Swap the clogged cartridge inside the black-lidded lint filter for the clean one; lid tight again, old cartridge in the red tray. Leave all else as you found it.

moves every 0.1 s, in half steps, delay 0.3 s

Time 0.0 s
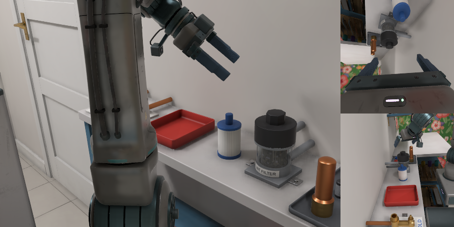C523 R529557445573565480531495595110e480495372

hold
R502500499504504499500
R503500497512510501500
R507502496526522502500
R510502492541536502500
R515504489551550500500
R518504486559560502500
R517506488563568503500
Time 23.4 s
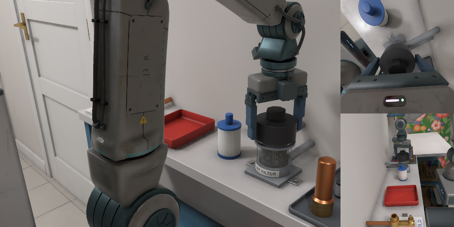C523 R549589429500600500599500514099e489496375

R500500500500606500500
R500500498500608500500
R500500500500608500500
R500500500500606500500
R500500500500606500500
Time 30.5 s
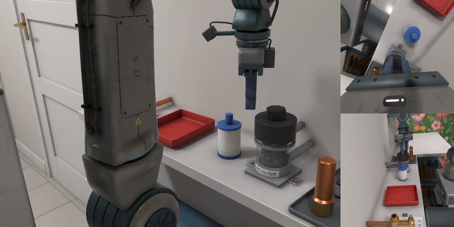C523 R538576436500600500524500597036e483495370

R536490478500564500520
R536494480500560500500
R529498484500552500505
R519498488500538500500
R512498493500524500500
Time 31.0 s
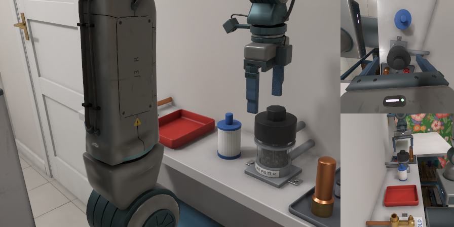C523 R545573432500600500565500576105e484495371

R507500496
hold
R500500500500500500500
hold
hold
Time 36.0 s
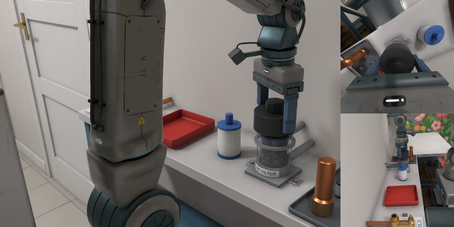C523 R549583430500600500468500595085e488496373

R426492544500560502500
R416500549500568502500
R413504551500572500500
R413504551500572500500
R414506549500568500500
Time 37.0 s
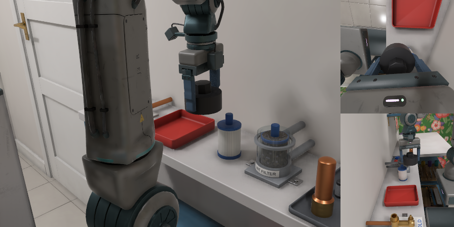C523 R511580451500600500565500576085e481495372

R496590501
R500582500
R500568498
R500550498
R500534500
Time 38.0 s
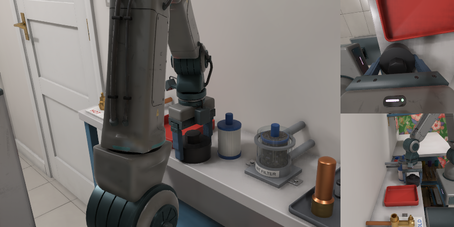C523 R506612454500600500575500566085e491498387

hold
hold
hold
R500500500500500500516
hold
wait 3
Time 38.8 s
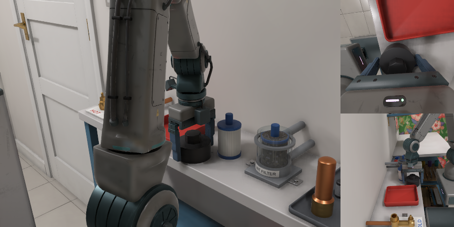C523 R506612454500600500575500566101e491498387

hold
R502492500
R502482499
R500460498
R500438500
R500418500
R502406500500500500497
R505408497502506500500
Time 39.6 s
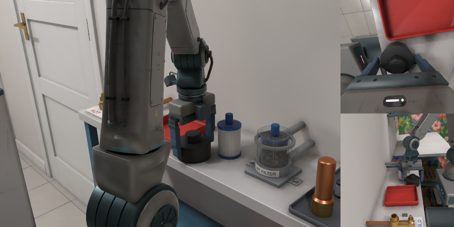C523 R507605454500600500575500566101e488497382

R515420491502516499491
R529440480505532495500
R546460470508550494486
R561480459512566493500
R571494454516578492485
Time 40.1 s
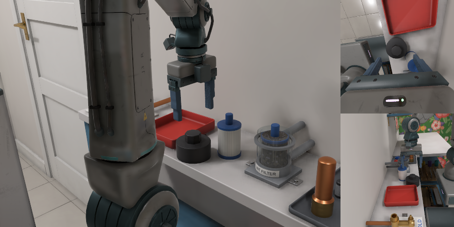C523 R508584453501600501579499562089e482495374

R576500449518584494500
R577502447520586495486
R576502449523584497500
R574502448525582498489
R569502455525572500500
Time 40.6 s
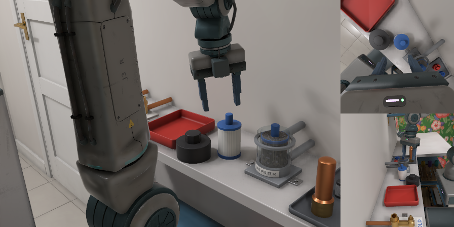C523 R525578442510599510599489502060e474495364

R557500462520560501497
R540500473514544501500
R525500483510526500500
R512500493504512499500
hold
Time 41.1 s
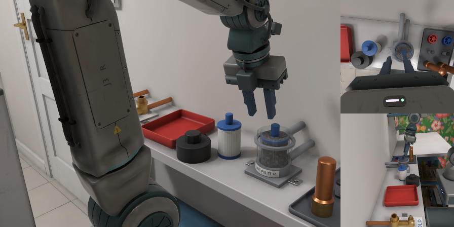C523 R545579429522595521573498432032e469496361

R500500500500500500500
hold
hold
hold
hold
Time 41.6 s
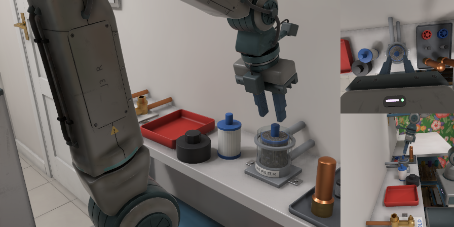C523 R547579427524595522567500426032e469496361

hold
R501506502
R503514505
R506524508
R508532508
R508534508
R508530508
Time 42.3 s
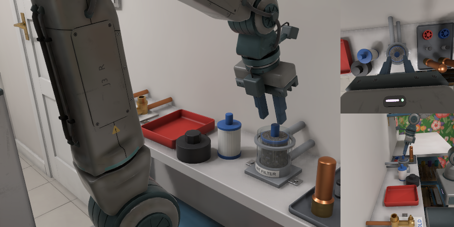C523 R548582428524595522567500426032e471496362

R505520505
R503512503
hold
hold
R500500500
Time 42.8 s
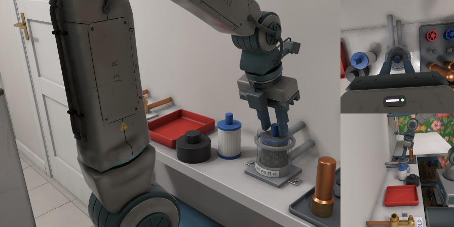C523 R550588430524595522567500426032e475495365

hold
R500500500500500500468
hold
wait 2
R500498500
R500490500
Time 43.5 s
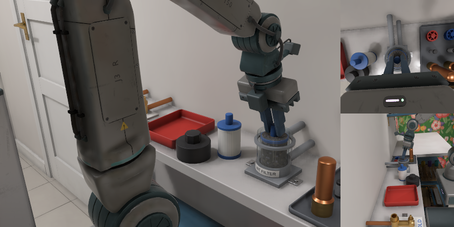C523 R550589430524595522567500426017e475495365

R500476500
R500456500
R500438500
R500422500
R500412502
R496414507500498500500
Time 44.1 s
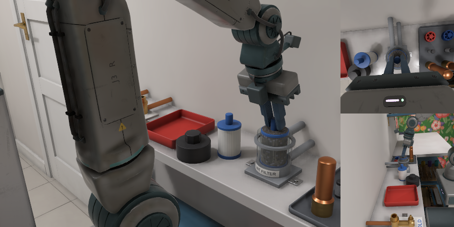C523 R550582430524595522567500426017e472495363

R490424514500494500500
R474442529500490500500
R460462546498484501500
R446482561498480501500
R437496571500476502500
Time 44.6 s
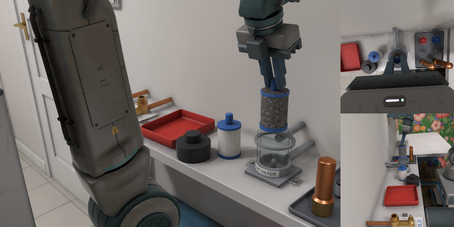C523 R549561431524595522568500427017e469496361

R432500576500474500500
R430502578500472500500
R429502579500472502500
R430502578501472502500
R432502578502474500500
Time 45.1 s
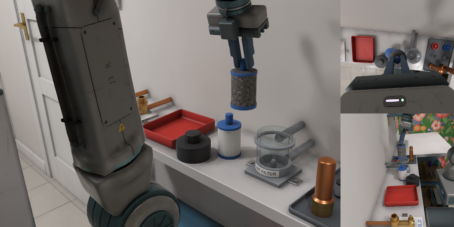C523 R531556450518595525583499444017e472495363

R432502578502474500500
R432502578502472500500
R432502576502472500500
R436510569502476499500
R444524560502480499500
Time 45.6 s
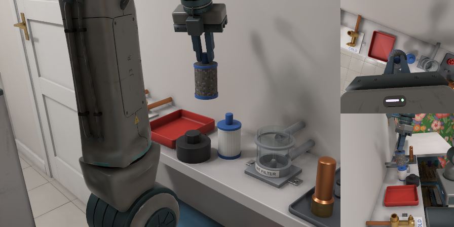C523 R512557471510595529594500467017e480495372

R459546543502484500500
R474564529502490500500
R488574514
R497572503
R500554498
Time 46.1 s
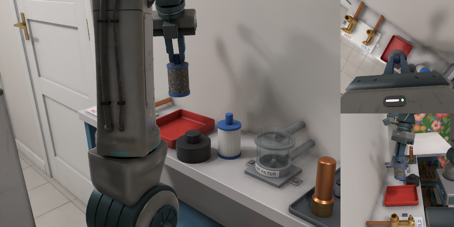C523 R498563486505595532599500485017e485496381

R500534498
R500516498
R500504498500498500500
hold
hold
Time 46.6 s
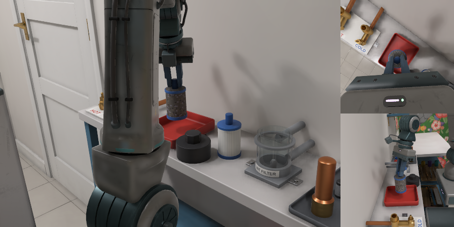C523 R496579488505595532599500486017e488497385

R500506500
R500514500
R500526500
R500532500
R500534500
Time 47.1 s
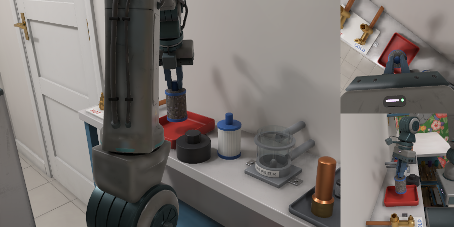C523 R496580488504595532599500487017e488497386

R500532500
R500522498
R500510498
R500502500
hold
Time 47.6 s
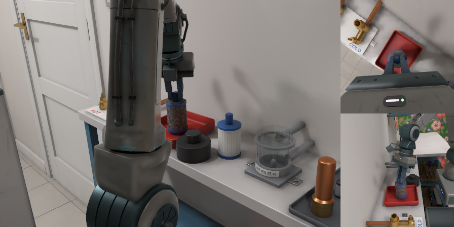C523 R496589488504595532599500487017e490498389

hold
hold
R500500500500500500525
hold
hold
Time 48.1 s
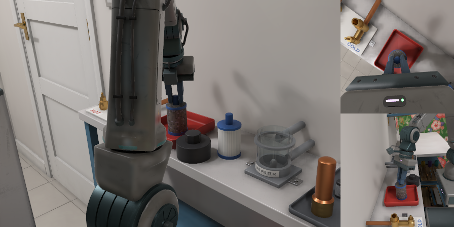C523 R496590488504595532599500487017e490498389

hold
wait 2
R500490500
R500478498
R503464495500502500500
R509456490500504500500
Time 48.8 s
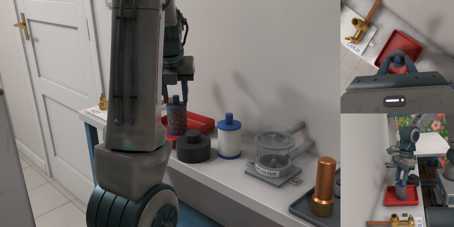C523 R496590488504595532599500487042e490498389

R520456476500506500500
R532462462500510500500
R542478444500516500500
R552494432500520500500
R559504426500522500500
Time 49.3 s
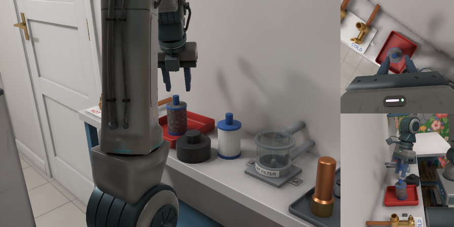C523 R499580484506595532599500484042e487497383

R560506424498522500500
R560508424498520500500
R557508427500520500503
R551506434500518500500
R542504446500516500500
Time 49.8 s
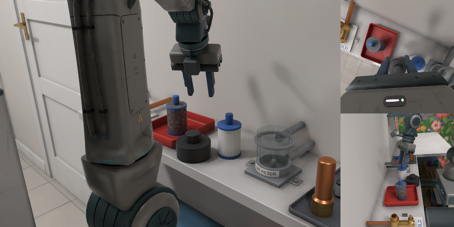C523 R514579466512595530594500465042e479495371

R530504462500512500500
R518504476500508500500
R509502490
hold
hold
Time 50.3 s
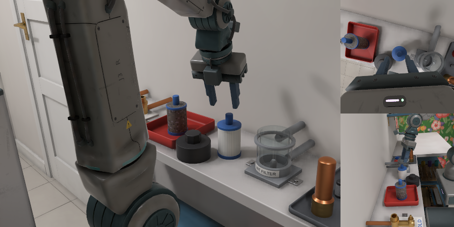C523 R526580451516594529588501452045e473495363

hold
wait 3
R501506502
R505514505
R506526510
R507534512
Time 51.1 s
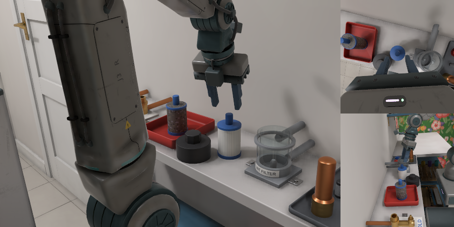C523 R527581451516594529588500452045e473495364

R507536512
R506532510
R502524507
R503514505
hold
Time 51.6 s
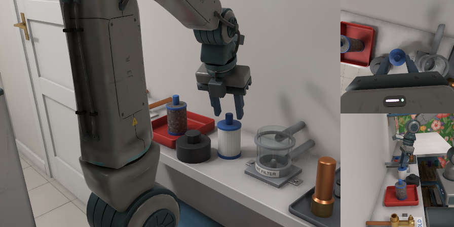C523 R528590454516594529587500452045e479495369

hold
hold
R500500500500500500460
R500500500500500500460
R500500500500500500461
hold
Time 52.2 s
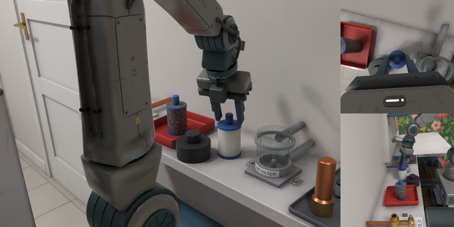C523 R529591454516594529588500452045e480495370

R500494500
R500484500
R500466500
R500446500
R500426500
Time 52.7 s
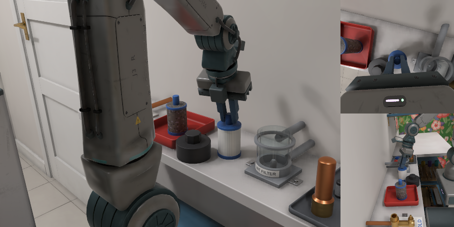C523 R529591454516594529588500452017e480495370

R500412500
R502406499
R505410495500502500500
R514424483500506500500e480502491
R528446468500512500500
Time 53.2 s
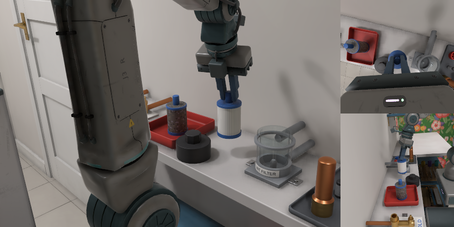C523 R529575454516594529588500452017e475495365

R545468451500520500500
R557486434500526500500
R563502427500528500500
R558512430500526500500
R549518442499522498500
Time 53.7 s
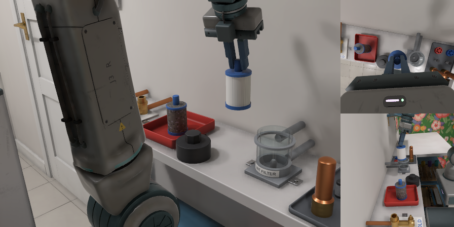C523 R535557448518594528583500444017e470496362

R535524459499516498500
R520524478500510500500
R509522490
R503514497
hold
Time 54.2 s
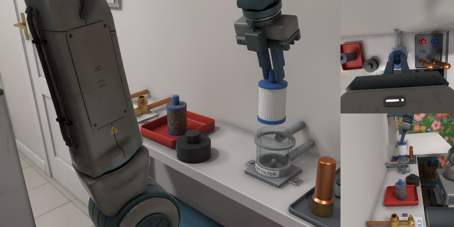C523 R549561431524594523568500427017e468496361

hold
hold
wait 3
R500502500
R500508502
R500510502
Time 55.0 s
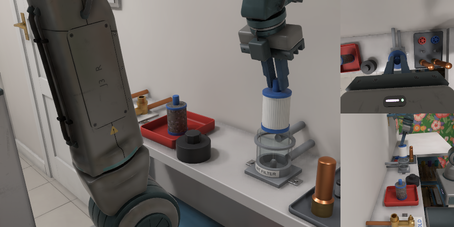C523 R550563430524594523567500426017e468496361

R500510500
R500510500
R500512500
R500510500
hold
